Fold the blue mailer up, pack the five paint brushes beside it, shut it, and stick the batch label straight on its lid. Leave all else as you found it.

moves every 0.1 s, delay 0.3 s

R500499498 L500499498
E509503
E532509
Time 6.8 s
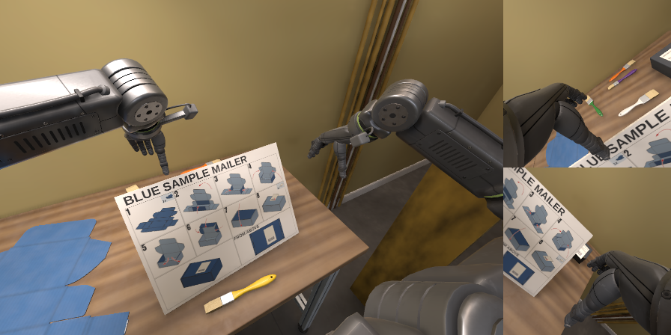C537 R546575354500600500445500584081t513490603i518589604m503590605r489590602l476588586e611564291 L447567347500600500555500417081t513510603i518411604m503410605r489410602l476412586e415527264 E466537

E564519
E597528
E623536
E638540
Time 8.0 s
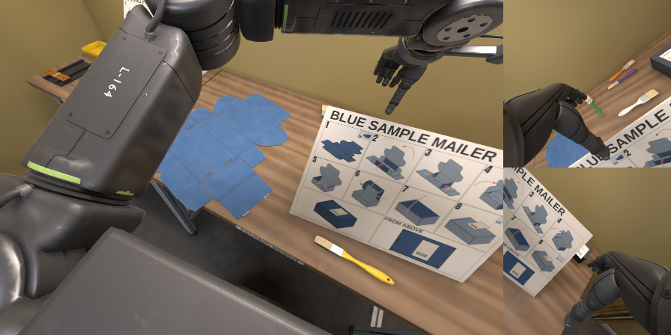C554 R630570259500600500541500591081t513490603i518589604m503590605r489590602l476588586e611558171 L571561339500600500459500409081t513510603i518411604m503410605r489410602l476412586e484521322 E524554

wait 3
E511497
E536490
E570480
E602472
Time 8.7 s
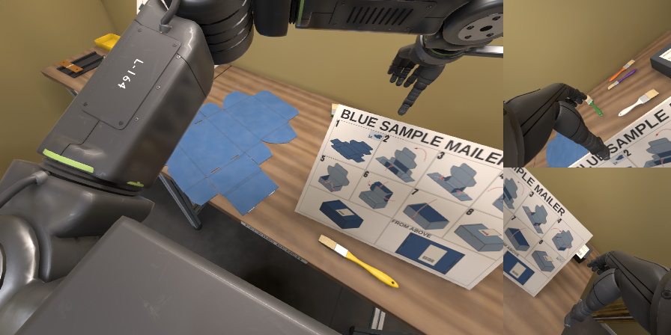C555 R631569256500600500544500590081t513490603i518589604m503590605r489590602l476588586e609558168 L574561337500600500456500410081t513510603i518411604m503410605r489410602l476412586e487521322 E526554

E624466
E631463
E624465
E601472
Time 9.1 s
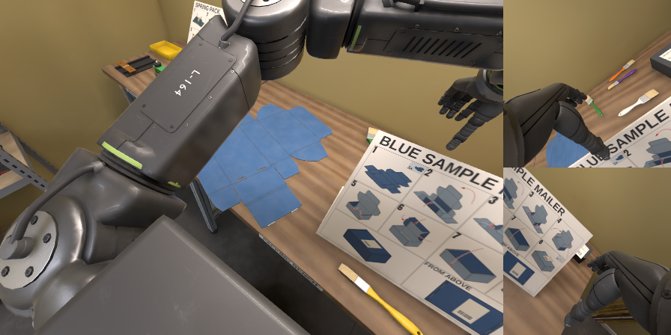C551 R633571223500600500564500577081t513490603i518589604m503590605r489590602l476588586e591559143 L597562316500600500436500423081t513510603i518411604m503410605r489410602l476412586e509522322 E540551

E567482
hold
hold
hold
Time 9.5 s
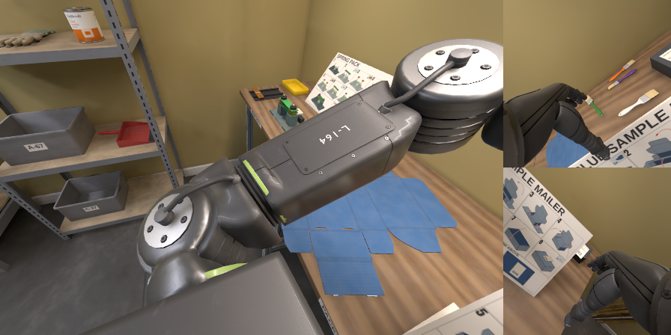C542 R609574154500600500594500533081t513490603i518589604m503590605r489590602l476588586e533562106 L626565252500600500406500467081t513510603i518411604m503410605r489410602l476412586e553525302 E570542

hold
hold
hold
hold
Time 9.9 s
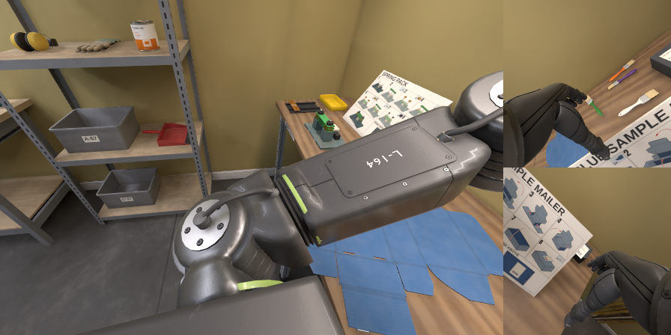C540 R599574141500600500598500521081t513490603i518589604m503590605r489590602l476588586e517563103 L628566236500600500402500478081t513510603i518411604m503410605r489410602l476412586e562526295 E577540

E490502
E467507
E436515
E403523
E376530
E358534
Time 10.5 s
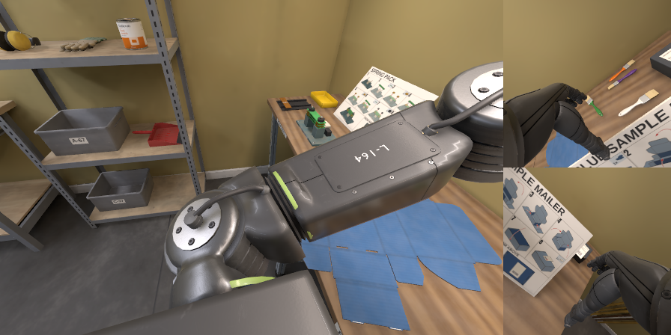C542 R609574153500600500595500533081t513490603i518589604m503590605r489590602l476588586e532562106 L626565251500600500406500467081t513510603i518411604m503410605r489410602l476412586e554525302 E571542

E350536
E354535
E369532
E394526
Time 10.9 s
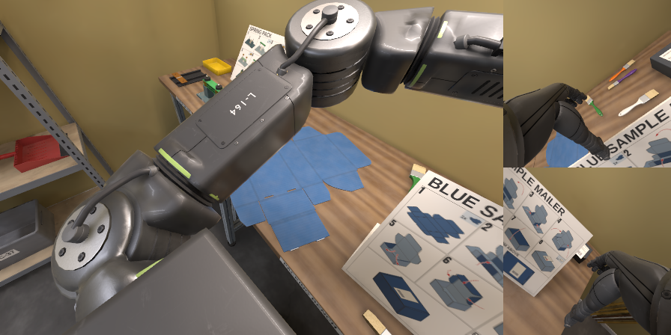C550 R633571226500600500562500579081t513490603i518589604m503590605r489590602l476588586e594560145 L594563318500600500439500421081t513510603i518411604m503410605r489410602l476412586e506522321 E538550

E427518
hold
hold
hold
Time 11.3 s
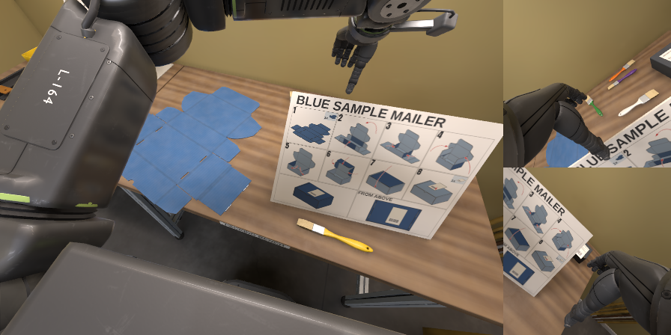C556 R621569289500600500520500598081t513490603i518589604m503590605r489590602l476588586e622557199 L545560353500600500481500402081t513510603i518411604m503410605r489410602l476412586e464520316 E511556

hold
hold
hold
hold
B500501499
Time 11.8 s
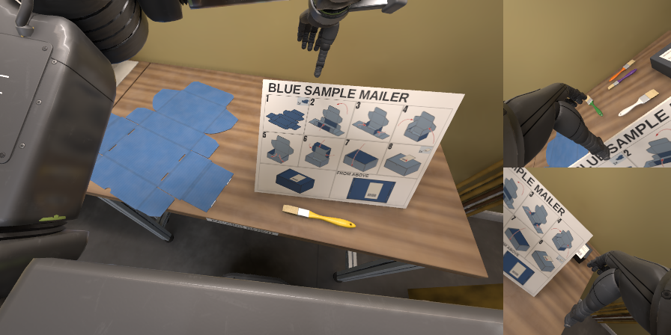C558 R615568300500600500510500599081t513490603i518589604m503590605r489590602l476588586e625557211 L533560358500600500490500401081t513510603i518411604m503410605r489410602l476412586e457520313 E506557

B499505498
B497512495
B495519492
B494525489
B492531486
B491537483
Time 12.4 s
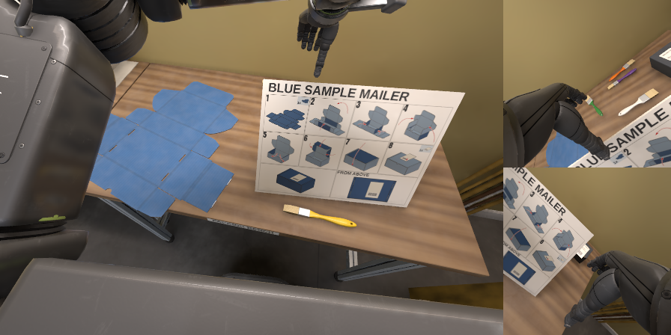C558 R614569300499600500510500599081t513490603i518589604m503590605r489590602l476588586e622557210 L533560357499600500490500401081t513510603i518411604m503410605r489410602l476412586e454520313 E506557

L499500499 B490543481
B489548479
B488553477
B487557475
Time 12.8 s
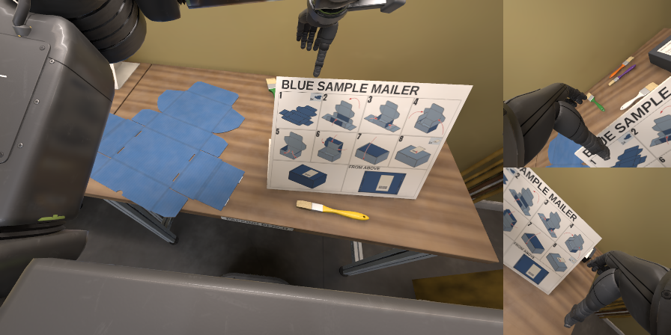C558 R614568300500600500510500599081t513490603i518589604m503590605r489590602l476588586e624557211 L533560357500600500490500401081t513510603i518411604m503410605r489410602l476412586e456520313 E506557

B486561473
B485564472
B485566471
B484568470
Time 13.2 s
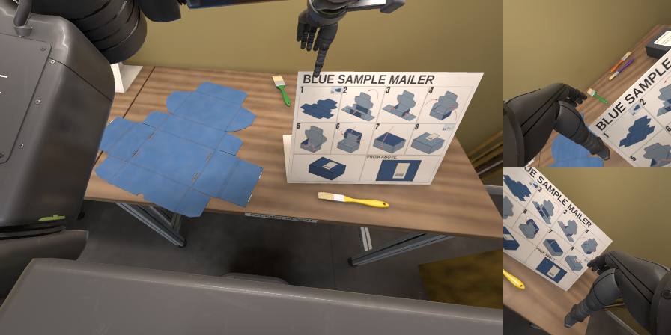C558 R614568300500600500510500599081t513490603i518589604m503590605r489590602l476588586e621557209 L533560358500600500490500400081t513510603i518411604m503410605r489410602l476412586e453520313 E506557

B484570469
B484571469
B484571469
B484571469
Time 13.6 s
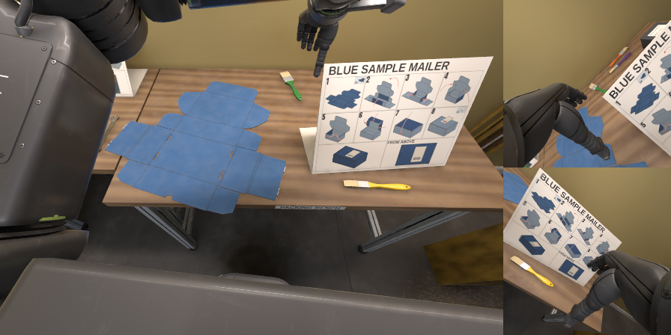C558 R615569301500600500510500599081t513490603i518589604m503590605r489590602l476588586e620557209 L533560358500600500490500401081t513510603i518411604m503410605r489410602l476412586e453520313 E506557

B484570469
B485567470
B485565472
B486562473
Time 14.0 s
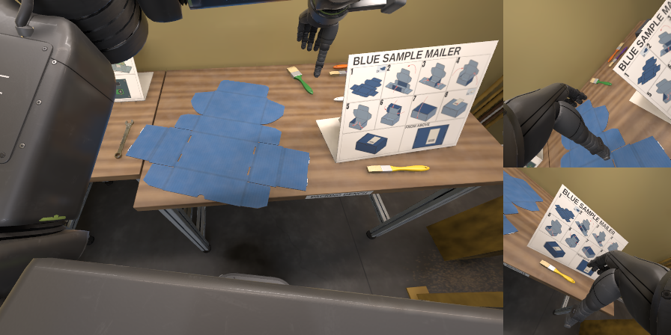C558 R615568301500600500510500599081t513490603i518589604m503590605r489590602l476588586e625557211 L533560358500600500490500401081t513510603i518411604m503410605r489410602l476412586e457520313 E506557

B487559474
B487554476
B488550478
B490545480
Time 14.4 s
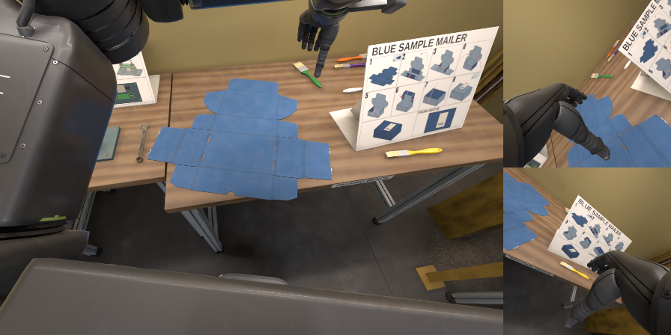C558 R615568301500600500510500599081t513490603i518589604m503590605r489590602l476588586e625557211 L533560358500600500490500401081t513510603i518411604m503410605r489410602l476412586e457520314 E506557

B491539482
B492533485
B493528488
B494522491
